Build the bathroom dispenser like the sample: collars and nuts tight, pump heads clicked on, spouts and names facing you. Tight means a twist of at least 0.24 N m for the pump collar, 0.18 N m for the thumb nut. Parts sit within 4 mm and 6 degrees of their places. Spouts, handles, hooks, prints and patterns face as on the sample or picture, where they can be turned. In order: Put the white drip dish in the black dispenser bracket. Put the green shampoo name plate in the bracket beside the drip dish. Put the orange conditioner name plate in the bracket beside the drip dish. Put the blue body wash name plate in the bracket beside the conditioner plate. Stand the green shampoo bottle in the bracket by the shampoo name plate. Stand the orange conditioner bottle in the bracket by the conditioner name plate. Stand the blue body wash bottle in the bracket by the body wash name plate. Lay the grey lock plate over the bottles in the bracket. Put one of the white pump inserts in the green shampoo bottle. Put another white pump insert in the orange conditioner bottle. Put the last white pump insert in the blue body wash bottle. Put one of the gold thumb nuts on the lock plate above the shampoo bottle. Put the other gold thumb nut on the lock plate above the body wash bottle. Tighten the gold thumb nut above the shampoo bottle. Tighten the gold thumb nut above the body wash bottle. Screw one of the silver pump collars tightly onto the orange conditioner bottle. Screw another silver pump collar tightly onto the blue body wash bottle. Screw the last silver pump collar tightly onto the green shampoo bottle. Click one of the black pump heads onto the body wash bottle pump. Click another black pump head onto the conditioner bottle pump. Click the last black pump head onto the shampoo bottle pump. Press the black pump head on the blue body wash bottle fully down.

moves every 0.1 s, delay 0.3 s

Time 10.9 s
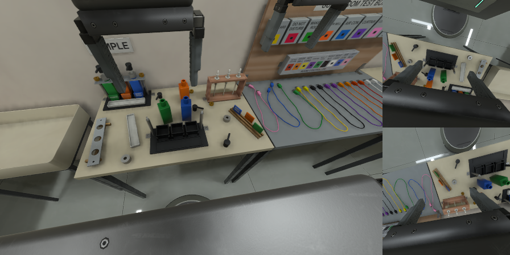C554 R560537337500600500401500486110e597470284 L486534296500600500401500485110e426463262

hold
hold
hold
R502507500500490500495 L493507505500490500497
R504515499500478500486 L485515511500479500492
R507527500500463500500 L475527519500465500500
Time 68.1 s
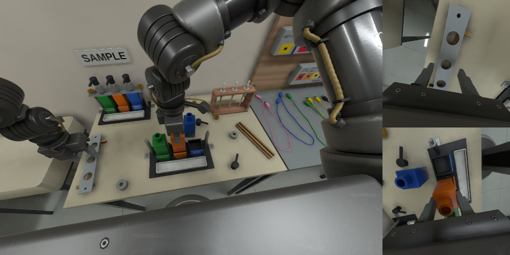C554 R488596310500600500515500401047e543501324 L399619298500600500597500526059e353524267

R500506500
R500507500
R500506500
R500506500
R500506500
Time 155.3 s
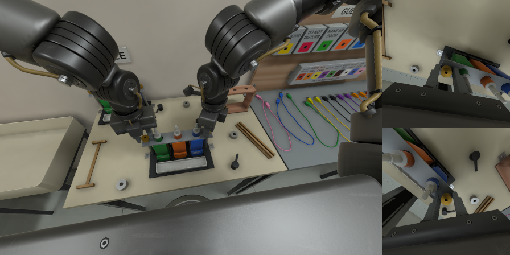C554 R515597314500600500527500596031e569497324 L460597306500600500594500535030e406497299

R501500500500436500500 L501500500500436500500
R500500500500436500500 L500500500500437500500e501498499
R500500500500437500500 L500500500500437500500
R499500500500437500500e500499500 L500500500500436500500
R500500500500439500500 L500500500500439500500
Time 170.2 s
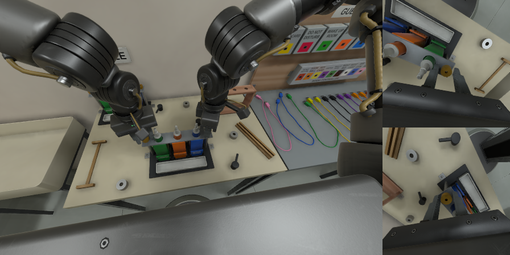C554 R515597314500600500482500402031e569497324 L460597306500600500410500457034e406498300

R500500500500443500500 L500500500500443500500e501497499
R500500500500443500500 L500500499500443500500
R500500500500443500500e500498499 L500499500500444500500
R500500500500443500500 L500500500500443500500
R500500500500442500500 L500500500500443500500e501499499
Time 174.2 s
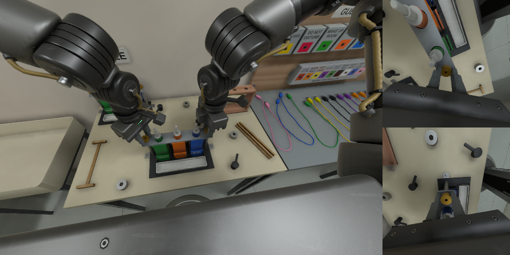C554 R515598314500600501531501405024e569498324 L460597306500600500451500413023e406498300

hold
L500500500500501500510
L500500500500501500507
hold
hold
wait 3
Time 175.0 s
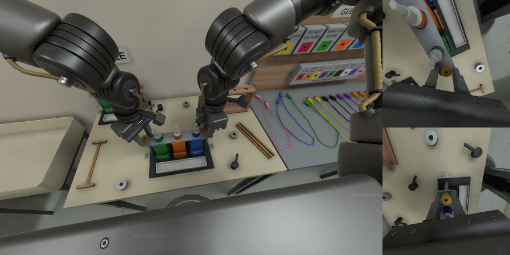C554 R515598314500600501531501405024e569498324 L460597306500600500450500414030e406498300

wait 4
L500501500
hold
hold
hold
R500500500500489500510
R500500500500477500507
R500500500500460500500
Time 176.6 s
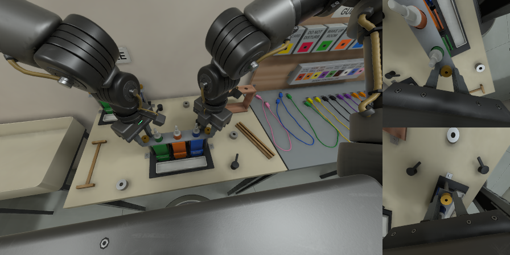C554 R515598314500600500575500434031e569498325 L460597306500600500449500414030e406498300

R500499500501441500500
R500499499500441500500e500500500
R500500500500441500500
R500500500500443500500
R500500500500452500500
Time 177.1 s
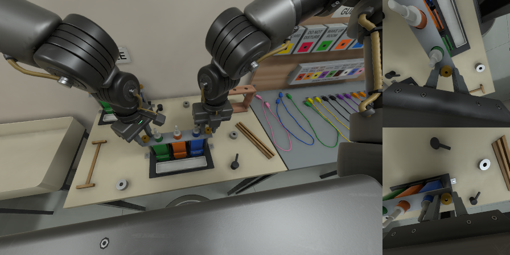C554 R515598314500600501597500525031e569498325 L460597306500600500449500414030e406498300

R500500500500467500490e499498499
R500500500500496500500
R500500500500524500500
R500500500500541500500
R500500500500545500500
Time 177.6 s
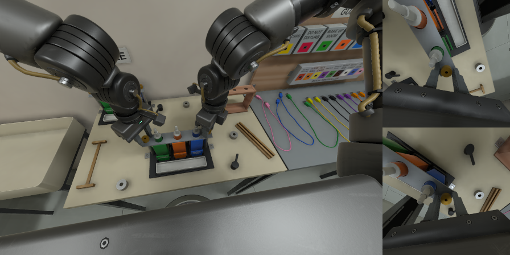C554 R515598314500600500554500584024e569499325 L460598306500600500449500414030e406498300

R500500500500545500497e499498498
R500500500500546500497
R500500500500546500500
R500500500500546500500
R500500500500545500500e499499499
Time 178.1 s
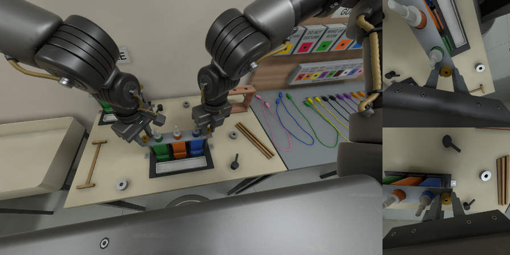C554 R515598314500600500594500534023e569498325 L460598306500600500449500414030e406498300

R500500500500544500500
R500500500500490500500
R500500500500474500506
hold
hold
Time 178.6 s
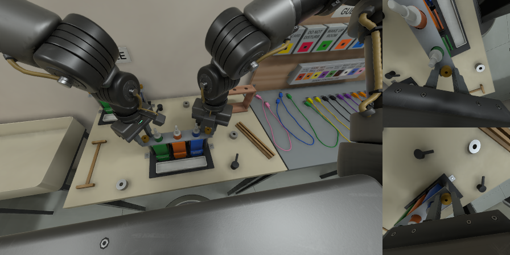C554 R515598314500600501594500465024e569498324 L460597306500600500449500414030e406498300

hold
R500500500500516500506
R500500500500530500500
R500500500500528500500
R500500500500515500500
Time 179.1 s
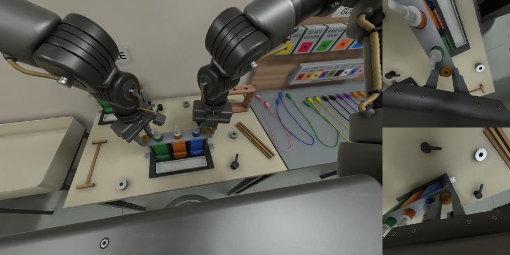C554 R515598314500600500600500491023e569498325 L460597306500600500449500414030e406498300

hold
hold
hold
R500500500500501500510
R500500500500501500507
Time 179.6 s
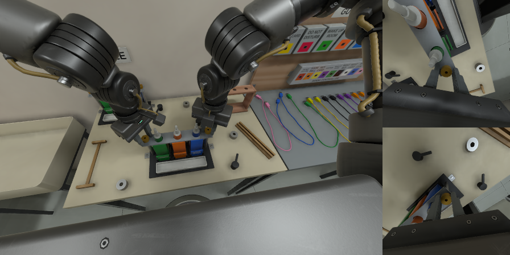C554 R515598314500600501593500464023e569499325 L460597306500600500449500414030e406498300

hold
hold
hold
hold
hold
hold
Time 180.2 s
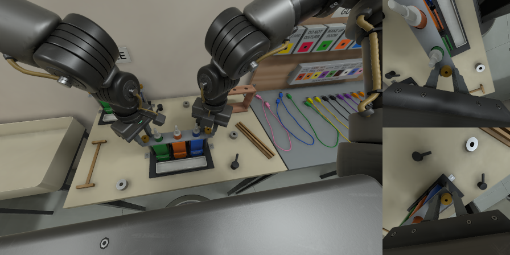C554 R515598314500600501593500463030e569499325 L460597306500600500449500414030e406498300

R500490500500499500500 L500490500500499500500
R499481503500496500504e506486491 L500481500500494500503
R494480518500485501500e504488492 L498475499500479500500
R488490534500472500507 L495477498500462500507
R484504547500464500500 L491479498500451500500
R482514553500461500503 L488480499500447500503e486488482
R482520554500460500500 L485482498500446500500e484488480
R482521552501460500503 L484482496500447500503e483490480
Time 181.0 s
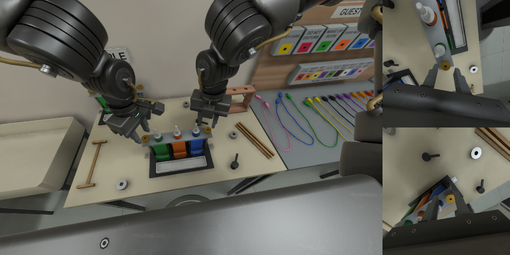C554 R513592321500600500598501480037e570496324 L459590306500600500472500404037e403494296

R483522550502460500500 L482484495500447500500e481492481
R483523551501460500503 L480485495500446500503e480494482
R483525551501460500500 L479487496500446500500e481495482
R482525552501459500504 L479487496500446500503e481496481
R482526551501459501500e466533509 L479488496500446500500e482496480
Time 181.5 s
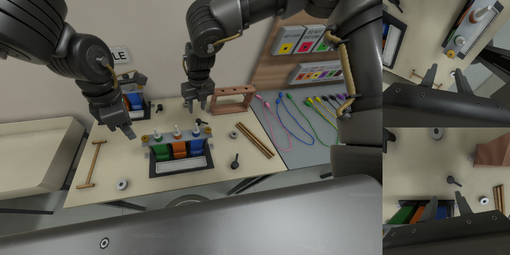C554 R505600345500600500590500543043e559503328 L452581304500600500555500417043e396488287

R483525549501461501500e467541510 L480488495499448500500e483497481
R485525544501464500500e468544509 L482490495499452500500e484498483
R488523538501469500500e467541504 L484492496500458500504e486499485
R491520526501478500500e475534502 L487496497500467500500e490500490
R494516514501487500503e486526502 L491499498500478500500
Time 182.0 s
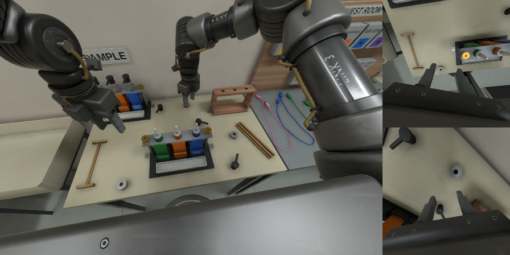C554 R497611369500600499546501589050e543517332 L443575302500600500599500489049e387486278

R498510505501494500500e494513501 L496500499500488500500
hold
hold
R500500500
hold
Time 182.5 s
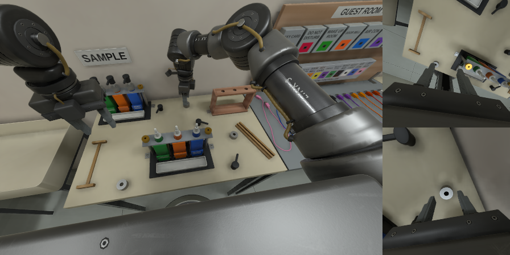C554 R493620380500600500514500599053e533531333 L437573301501600500593499538053e382487273

hold
hold
R500509499
R500518499e498518503
R501523499
R501519500
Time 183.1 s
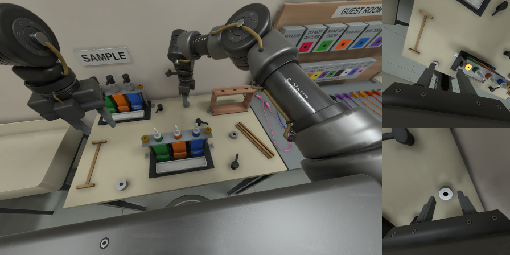C554 R493620380500600500514500599053e533531333 L437573301501600500592499539053e382487273

R501511500
L500500499
hold
R500500500500500500478
hold
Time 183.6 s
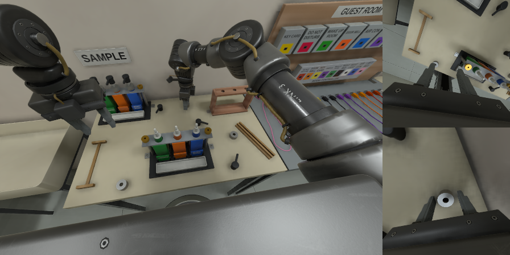C554 R493628380500600500514500599053e533538334 L437573301501600500592499539053e382487273

hold
hold
hold
hold
R500500500500500500495
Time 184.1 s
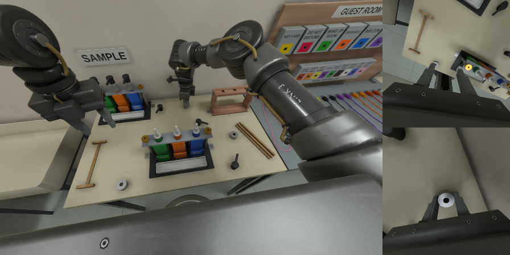C554 R493629380500600500514500599035e533538334 L437573301501600500592499538053e382487273

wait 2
R500490498500496500500
R499480494500490500500
R498467483500480500500
R498462471500471500500
R498460463500465500500
R497461458499463500500
R497463455499462499500
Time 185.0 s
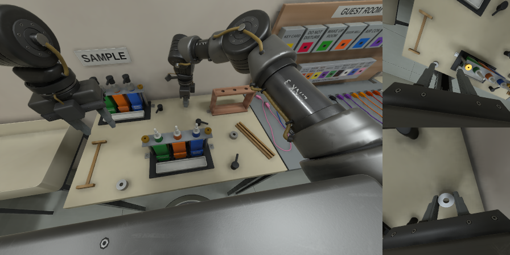C554 R493622377500600500501500600035e535532334 L437573301501600500592499539053e382487273

R496464454499462500500
R496465452499462500500
R497465452499462500500
R497466452499462500500
R496467452500462500500
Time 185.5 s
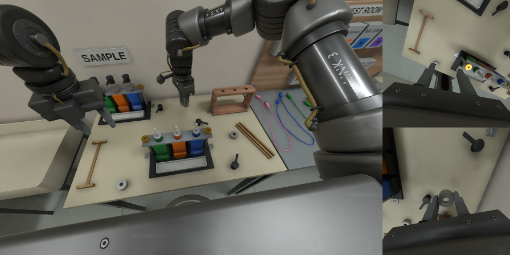C554 R491604358500600501445500584035e543511329 L437573301501600500592499539053e382487273

R496467452500462500500
R496468451500462500500
R497470450499462499500
R497472450499462499500
R496478453499466500500
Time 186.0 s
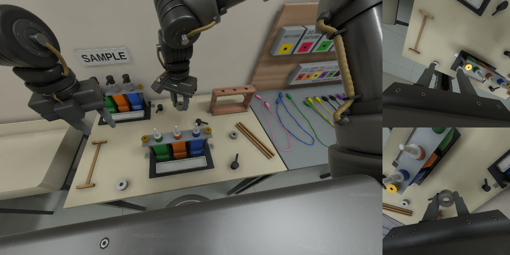C554 R490588336500600501407499536035e547493320 L437573301501600500592499539053e382487273

R496486459499471500500
R498498472499479500500
R499508485499487500500
R500509496
hold
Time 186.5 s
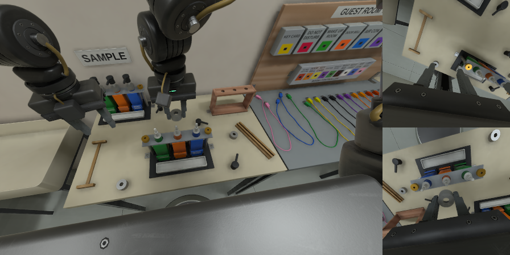C554 R488577314500600500402500479035e548482310 L437573301501600500592499539053e382487273

R500501500
hold
hold
hold
R499506501
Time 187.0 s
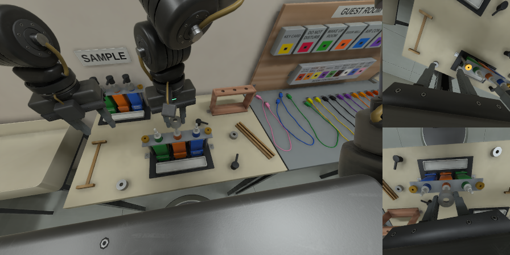C554 R488579310500600499405500468035e547482309 L437573301501600500592499538053e382487273

R499513501
R500519501
R500521500
R500522500
R500521500
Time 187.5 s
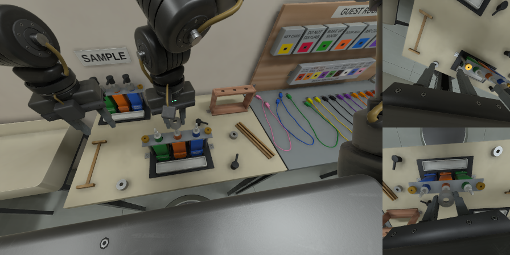C554 R488581310500600499405500468035e546483311 L437573301501600500592499538053e382487273

R500518500
R500514500
R500511500e494504501
R500509500e495503500
R500507499e496502500
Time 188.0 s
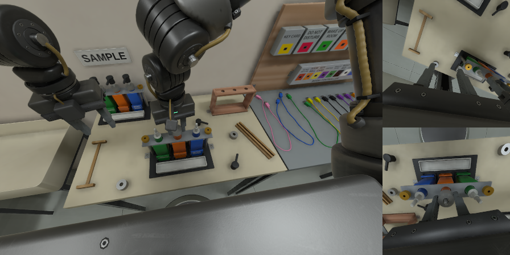C554 R488591310500600499405500468035e543489315 L437573301501600500592499538053e382487273

R500507500e499504503
Re499504503
hold
hold
R500503500
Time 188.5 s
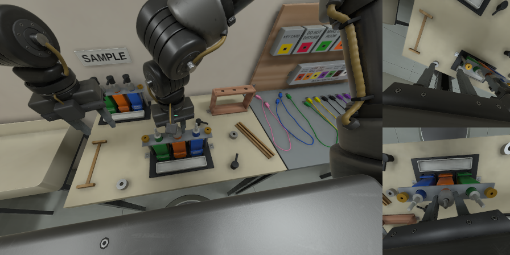C554 R488593310501600500405501468035e541489315 L437573301501600501592499539053e382487273

R501499500
hold
hold
R501501500
R501503500
R500505500
